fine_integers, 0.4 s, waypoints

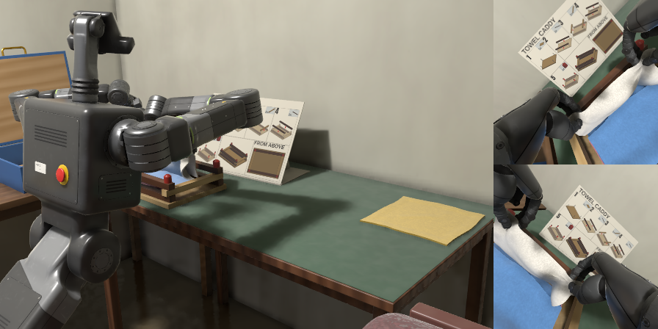R 475 100 889, 19 2 -98, 98 10 19, 0, tips 18 43 122, 24 59 125, 6 58 125, -10 43 56, -22 41 51. L 492 285 891, 1 -1 -100, -97 24 -1, 0, tips 16 -42 123, 24 -58 125, 6 -56 125, -10 -43 56, -22 -42 51. Base. Camera -670 -1135 1349, 73 62 -29, 64 -77 -3
47471,10040,88920,20092,22318,2183,27,1779,4328,12226,2418,5918,12514,555,5791,12483,-1044,4266,5587,-2176,4135,5098,49188,28519,89139,-19277,24723,-195,0,1563,-4231,12265,2417,-5750,12542,556,-5580,12480,-997,-4274,5580,-2223,-4160,5114,0,0,0

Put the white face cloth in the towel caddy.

44042,10249,85858,20284,22530,1730,0,1883,6513,11160,2131,4461,11942,518,4531,11845,-1068,4293,5553,-2130,4132,5096,45720,28854,85969,-19100,24491,-762,0,1849,-6559,11122,2085,-4289,11927,501,-4309,11849,-1012,-4323,5634,-2192,-4162,5120,0,7,2
